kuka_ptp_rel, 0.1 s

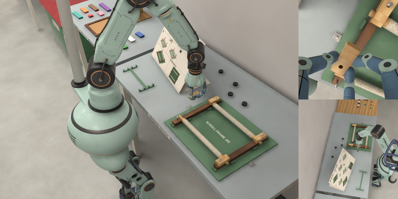R joints 28 22 124 11 30 55, 353 -170 109, 2 6 -100, -3 -100 -6, 21, tips 0 -25 147, 12 9 143, -11 9 143. Torso joints 314. Base. Camera -298 -1018 1047, 33 67 -66, 86 -51 -10

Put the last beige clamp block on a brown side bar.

PTP_REL {A1 3.08, A2 -1.39, A3 3.18, A4 1.41, A5 -1.34, A6 -5.12}
GRIP(5.3)
